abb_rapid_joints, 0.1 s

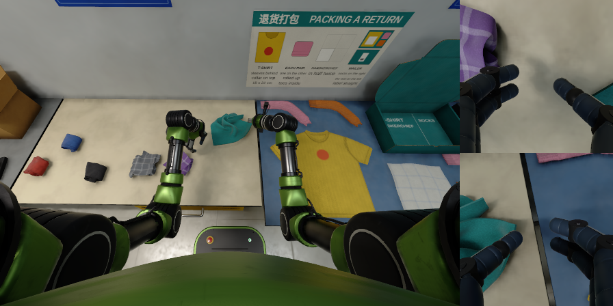R joints -3 8 99 37 -68 84, 654 -148 890, 61 -8 -79, -13 -99 0, 28, tips 0 -24 145, 12 22 146, -12 22 146. L joints -5 9 100 18 -83 146, 543 159 849, -11 10 -99, 75 -64 -15, 36, tips 0 27 145, 12 -26 146, -12 -26 146. Torso joints 628. Base. Head 0 62. Camera 98 0 1615, 47 0 -88, 0 -100 0
T_ROB_R: MoveAbsJ [-2.7,7.8,99.2,36.5,-67.8,84.1], vmax, fine, tool0;
T_ROB_R: g_MoveTo 28.5;
T_ROB_R: Set_thumb [0.0,-23.6,145.2];
T_ROB_R: Set_index [11.5,22.0,146.2];
T_ROB_R: Set_middle [-11.5,21.9,146.2];
T_ROB_L: MoveAbsJ [-5.0,9.3,99.7,17.8,-82.7,146.3], vmax, fine, tool0;
T_ROB_L: g_MoveTo 36.3;
T_ROB_L: Set_thumb [0.0,27.0,145.5];
T_ROB_L: Set_index [11.5,-26.4,146.2];
T_ROB_L: Set_middle [-11.5,-26.4,146.5];
Set_torso [628.1];
Set_base [0.0,0.0,0.0];
Set_head [0.0,62.1];

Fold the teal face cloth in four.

T_ROB_R: MoveAbsJ [-1.8,9.1,97.7,38.5,-70.1,84.3], vmax, fine, tool0;
T_ROB_R: g_MoveTo 36.7;
T_ROB_R: Set_thumb [0.0,-28.6,145.2];
T_ROB_R: Set_index [11.5,28.0,146.2];
T_ROB_R: Set_middle [-11.5,27.9,146.2];
T_ROB_L: MoveAbsJ [-5.5,9.9,99.1,18.0,-82.0,146.7], vmax, fine, tool0;
T_ROB_L: g_MoveTo 33.0;
T_ROB_L: Set_thumb [0.0,24.0,145.5];
T_ROB_L: Set_index [11.5,-25.4,146.2];
T_ROB_L: Set_middle [-11.5,-24.4,146.5];
Set_base [0.1,-0.1,0.0];
Set_head [0.2,62.1];
